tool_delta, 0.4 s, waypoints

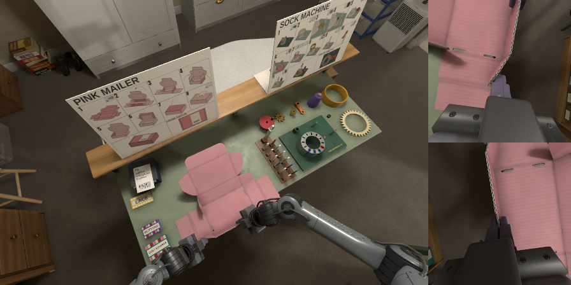R 113 904 -7, -38 91 -15, -45 -4 89, 7. L -43 903 -78, 42 88 21, 46 0 -89, 0. Base. Head 0 68. Camera 943, 0 93 37, 100 0 0

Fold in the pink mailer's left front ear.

R500500502501501500493 L522465511500500500501 B500500500 E500500
